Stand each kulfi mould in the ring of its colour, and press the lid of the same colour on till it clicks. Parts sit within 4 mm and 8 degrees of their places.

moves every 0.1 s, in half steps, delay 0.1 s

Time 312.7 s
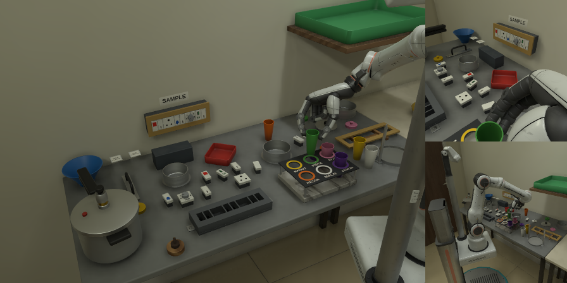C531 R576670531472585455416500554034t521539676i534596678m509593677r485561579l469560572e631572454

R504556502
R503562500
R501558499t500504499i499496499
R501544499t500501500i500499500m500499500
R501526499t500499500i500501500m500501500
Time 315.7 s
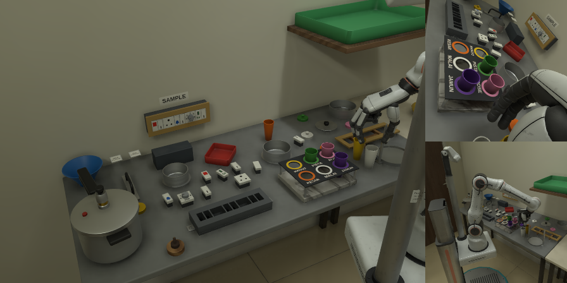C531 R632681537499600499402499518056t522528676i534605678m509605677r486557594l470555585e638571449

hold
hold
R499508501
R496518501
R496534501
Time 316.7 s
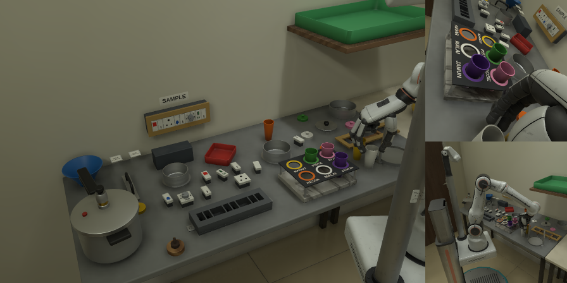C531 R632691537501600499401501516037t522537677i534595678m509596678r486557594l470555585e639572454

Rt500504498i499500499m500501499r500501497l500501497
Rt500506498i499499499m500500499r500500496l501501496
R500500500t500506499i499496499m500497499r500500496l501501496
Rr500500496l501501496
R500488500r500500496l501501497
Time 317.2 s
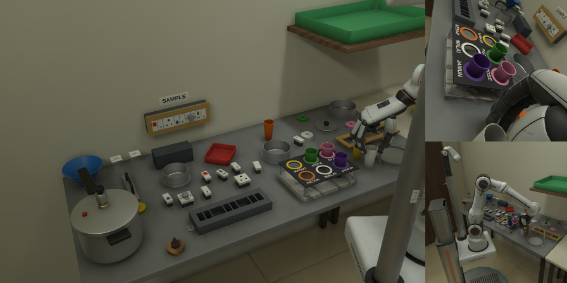C531 R632692537500600500401500516035t521539676i533595678m509596677r486557589l470556580e639572454

R500472497t501505499m500497500r500501496l501501497
R496446496t501506499r500501496l500501497
R488418492r500501496l500501497
R471404486
R452410474i500496500m500497499r499501497l500501497
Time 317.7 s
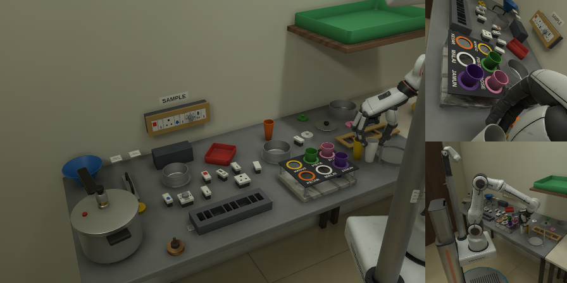C531 R630678536500600501401500517035t521538676i533595678m509595678r486558583l470558575e636570444

R434424466
R420438460
R413452455r500502499
R409462453
R404472452
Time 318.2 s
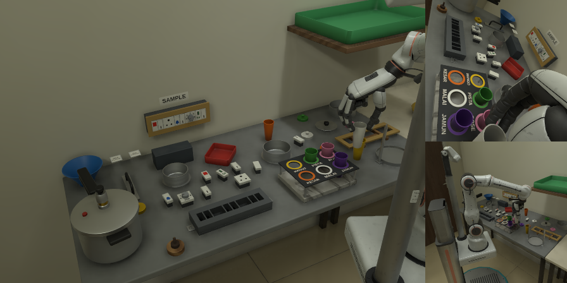C531 R612661528501600500401501517035t521538676i534594678m509595678r486559580l469559573e632569429

R404484452
R411506454
R424536458
R446552471
R474550486
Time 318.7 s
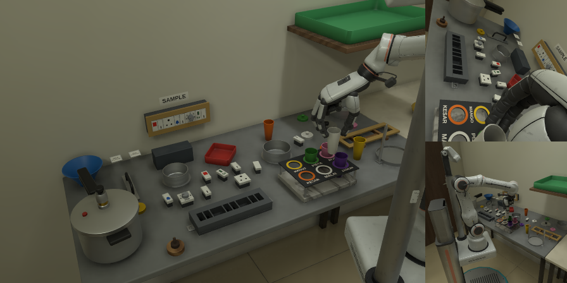C531 R587661516502600500401502517035t521538676i534594678m509595678r486560580l469559572e634570417

R493534495
R503516500
hold
hold
hold
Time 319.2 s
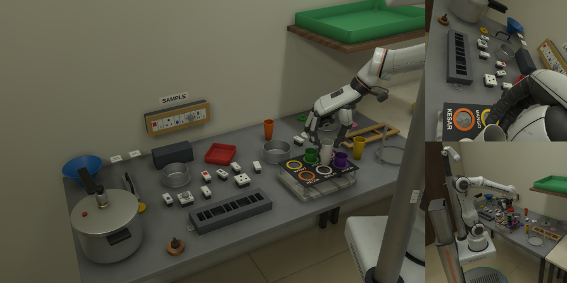C531 R583668514500600500401500517035t521538676i534594678m509595678r486560580l469559572e635570418

R499518499497500500500
R496538498
R496564498497500500500
R500574500t501505499i500497499
R501566499t500502500i500499500m500499500
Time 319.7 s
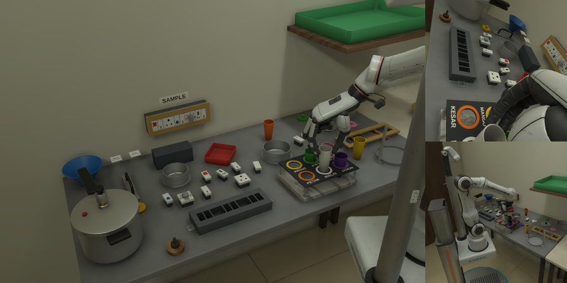C531 R582676514501600498401501517035t521538676i534594678m509595678r486560580l469559572e634569423

R501542499t500499500i500501500m500501500
R501520499t500499500i500502500m500502500
Rt500498500i500502500m500502500
Rt500498500i500503500m500503500
Rt500495500i500507500m500505500r500499502l500499502
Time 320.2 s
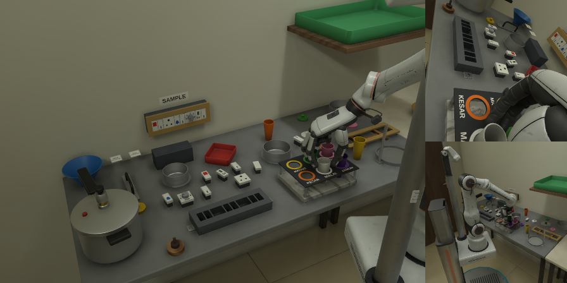C531 R582687514500600498401501517039t521536677i534596678m509597678r486560580l469559572e633569428

Rr500496504
Ri500503500r500498508l501497507
Rr500499506l501498505
R501488499t500499500r500500504
R501472499r500500503l500500502
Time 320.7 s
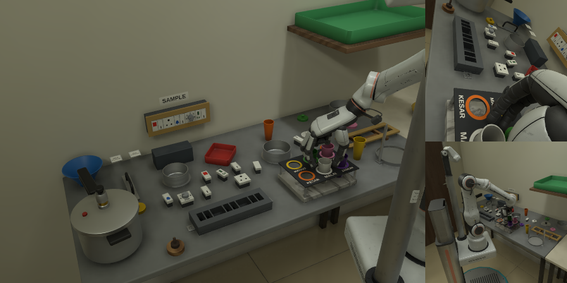C531 R582687514500600498401501517049t521532677i534602678m509602678r486557587l470556579e633569428

R498446507r500500503l500500502
R492422521r500500503l500500502
R482424546500504500500t500497500i500503499m500503500r500500503l501500502
R470450574500510500500r500500503l501500502
R462480592499518499500t500497500l500500502
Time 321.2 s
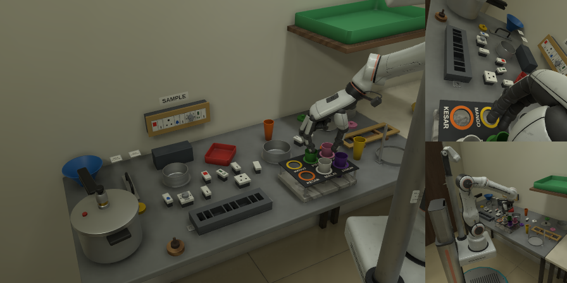C531 R580671521500600499402501519053t521530676i534604678m509603678r486557592l470556582e633569429

R457500599500522500500m500501500l500500502
R457510599501524501500l500499502
R457516599504522502500
R459520600504520502500
R457520599504518502500
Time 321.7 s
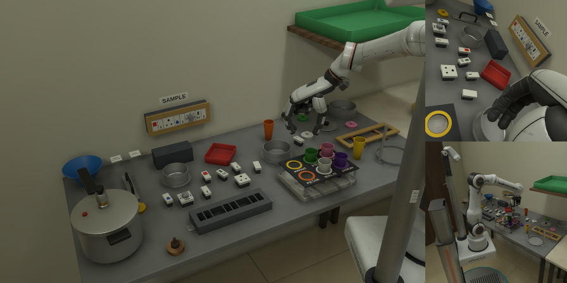C531 R570671545501600497407502536056t521528676i534605677m509605678r486557594l469555585e628570446

R457520599504518502500
R457518599506520500500
R457518599506520500500
R457518599506518503500
R459520597506518503500
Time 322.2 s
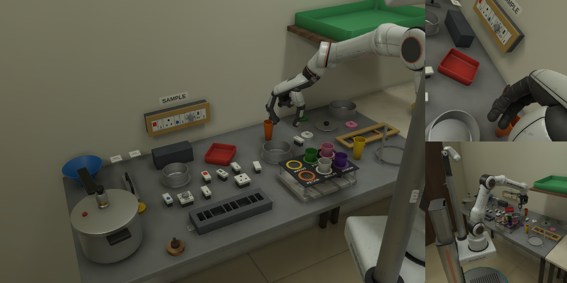C531 R558677572501600497414503551056t521528676i534605677m509605678r486557594l469555585e619578468

R459520597506518500500
R465514578506516500500
R476508554504512502500
R487504531
R497502511504502502500
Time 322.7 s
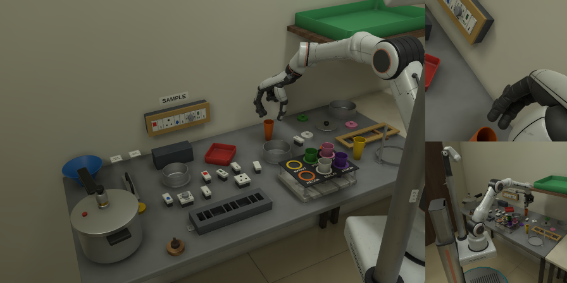C531 R549681595501600498423502563056t521528676i534605677m509605678r486557594l469555585e612590485

hold
hold
hold
R500506497
R497516497501500501500
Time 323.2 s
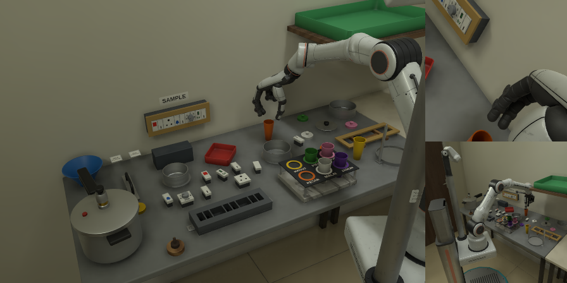C531 R548682596500600499423501564056t521528676i534605677m509605678r486557594l469555585e611590485

R496532496
R497542497t500503500i499499500m500497500
R500536497t500508500i499493500m500492500
R503522497503500500500t500512500i500490500m500488500
R503508497t500511500i500490500m500489500
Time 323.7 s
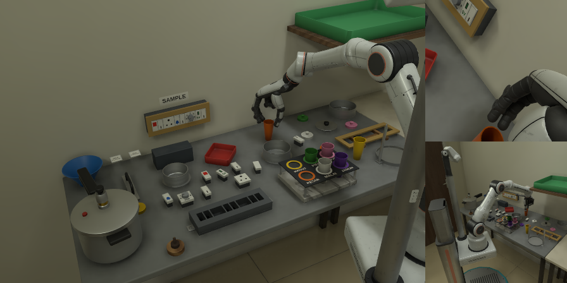C531 R547690596500600500423500564050t521531677i533603678m509601678r486557594l469555585e610592487

Rt500503500i500491500m500495500
Rt500499500i500501501m500499500
Rt501504499i500502500m500498499r500500499l501501499
R501496499t501508498i500501499r500500496l501501496
R501480499i500498499m500497498
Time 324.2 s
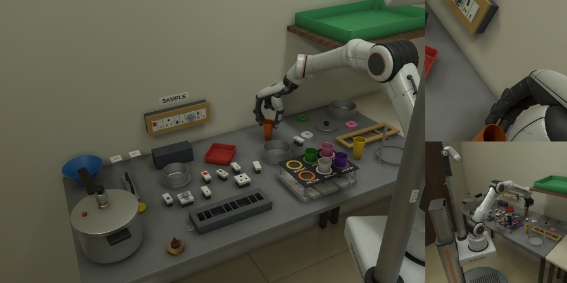C531 R547692596500600501423500564036t521537677i534596678m509594678r486557593l470556584e610592487

R503462492t500507499i499497500m500495499r500500496l501501496
R509444468i499496500r500500496l501501496
R515436440m500494499r499500496
R521442416500494500500t500507498r499501496l500500497
R524456402499490499500r500501496l500501497
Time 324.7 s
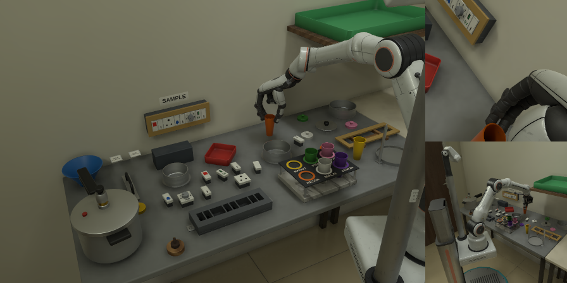C531 R548681590500600501423499564035t521538677i533595678m509593679r486557587l470557578e613586479

R526470395497488500500i500498499r500501496l500501497
R526478395497488500500
R526480395497490500500r499501497l500501497
R526480395496490498500
R526480392496490498500r500502498
